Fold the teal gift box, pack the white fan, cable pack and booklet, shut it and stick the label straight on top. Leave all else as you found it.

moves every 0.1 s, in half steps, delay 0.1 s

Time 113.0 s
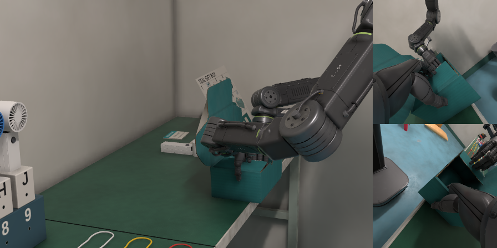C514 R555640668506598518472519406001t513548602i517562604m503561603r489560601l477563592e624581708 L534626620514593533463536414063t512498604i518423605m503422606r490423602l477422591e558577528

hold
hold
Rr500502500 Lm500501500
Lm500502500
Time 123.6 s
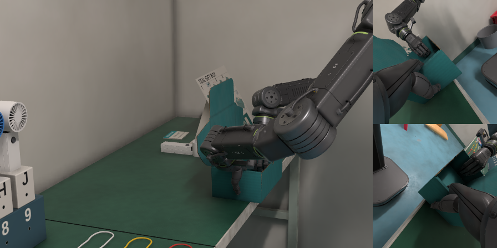C514 R555640668505598518472519406001t513548602i517562604m503561604r490561601l477563592e624581708 L531639616505599515460516410001t513466601i518453604m504452604r489451601l477451592e555577531

R493494488477512507500 L508500503479498506500
R491480484471516509500 L510484503475498508500
R490466480474516511500 L510470503477498507500
R492464481481512508500t506534475l500501500 L510470503485498506500t502483493i499507497m500503499r500501500
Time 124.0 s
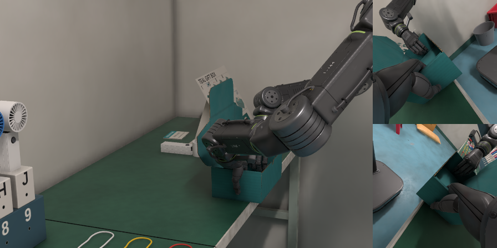C514 R554640668504600508466508406001t514546603i518560604m503560604r490561601l477563592e627582708 L531639615502600505461505408002t513468602i518454604m504453604r489452601l477452592e554575531

Rt506535473i499487496 Li499505498m500501500l500501500
Ri499489497m500499499 Lm500499501
Rl500499500 Lt503479491i500503499m500501499r500501500
Ri500490497 Lt503478491l500501500
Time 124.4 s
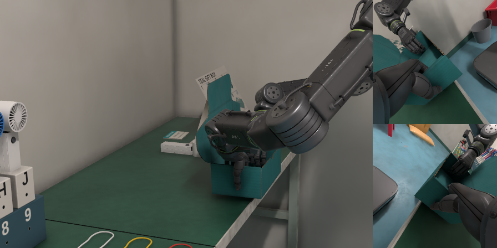C514 R554636666502600503462503408001t513545603i517558604m503560603r490560601l477564592e629581709 L531635615499600500462500408003t513471603i517456603m504455604r489453601l477453592e552573530

hold
Rm500499500 Li500502499r500501500
Rl500501500 B501497506
R499496492t506537472 Lr500501500l500501500 B504492517
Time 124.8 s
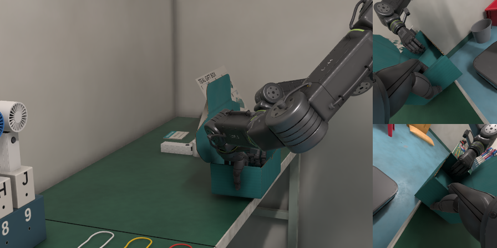C514 R553636666502600503462503407002t514545603i518558604m503560603r490560601l477563592e629581709 L531635615499600500462500408002t513471603i517456603m504455603r489454601l477454592e552573530

Rl501500500 Lt503478490m500500501r500501500 B507486529
Rl501498500 B510481540
Li500502500r500501500 B513476550
Rl500499500 L505500509m500501499 B515472559
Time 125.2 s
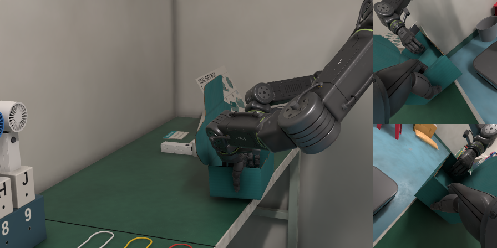C514 R547636665502600503472503404002t514545603i518558604m503560603r490560601l478563592e620581714 L530635611499600500471500404002t513470603i517456603m504455604r489455601l477455592e558573530

Rl500501500 Lr500501500 B517469566
B519466571
Lr500501500 B520465575
Rl500499500 B520465577
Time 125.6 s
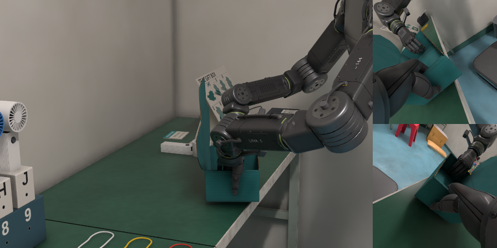C514 R533636661501600503492503400001t514545603i518558604m503560603r490560601l477564592e596581723 L528635605499600500491500400002t513470603i517456604m504455603r489455601l477455592e571573530

Lm499500500r500502500 B520465576
Rt507537471 B519465573
Li500501499 B518467569
Lm500501499 B516471563
